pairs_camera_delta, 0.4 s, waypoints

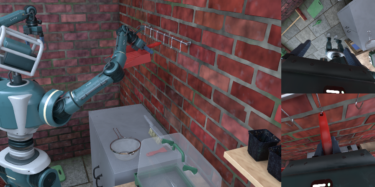R 58 -253 1502, 75 43 50, 36 38 -85, 22. L -662 -302 1580, -3 91 41, 91 19 -36, 110. Camera 1844, 3 -91 -41

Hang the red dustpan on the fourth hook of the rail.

R: position x=+3 y=+6 z=+4 rotation rx=+0.9 ry=+1.7 rz=-3.3 grip=-21 | L: position x=+0 y=+0 z=+0
